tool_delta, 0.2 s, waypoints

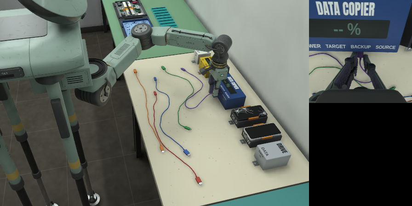R 283 917 1134, 0 100 1, 25 0 -97, 15. Base. Camera 972, 0 66 75, 100 0 0

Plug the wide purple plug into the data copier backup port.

R499500500500502500515 B500500500
